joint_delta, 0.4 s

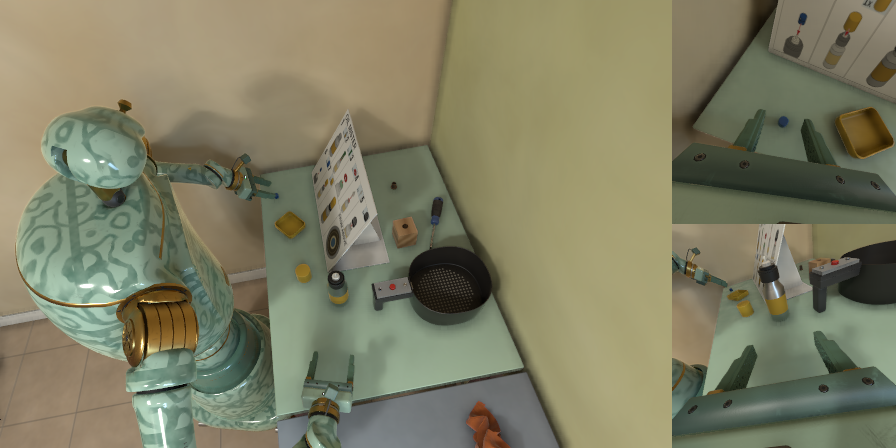R joints -34 62 -1 106 -39 45 -132, 322 -301 78, 50 81 -31, 85 -53 1, 80. L joints -28 45 -2 128 23 -49 -134, 367 330 47, 72 -7 -69, -10 -100 0, 51. Torso joints 344. Base. Camera 276 -597 1071, 19 55 -82, 90 -42 -8

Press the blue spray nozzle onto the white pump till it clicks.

R500500500500500500500500 L558474445424468541482483 B500500500
